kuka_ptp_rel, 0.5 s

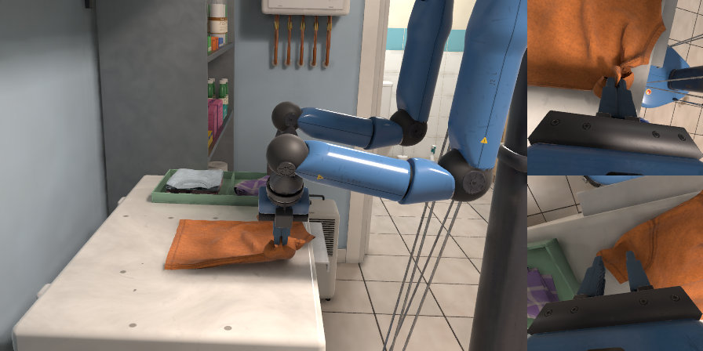R joints -14 -1 104 0 -103 14, 415 -132 44, -1 0 -100, 0 100 0, 35. L joints 4 -3 105 28 -101 94, 424 136 70, 2 -46 -89, -100 -5 0, 5. Torso joints 787. Base. Camera 433 1150 502, 3 -96 -29, -100 -4 2

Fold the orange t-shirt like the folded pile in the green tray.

R: PTP_REL {A1 -0.05, A2 -0.17, A3 -3.66, A4 0.01, A5 3.82, A6 0.04}
L: PTP_REL {A1 9.33, A2 -1.25, A3 -4.33, A4 9.09, A5 0.06, A6 -8.04}
L: GRIP(0.0)
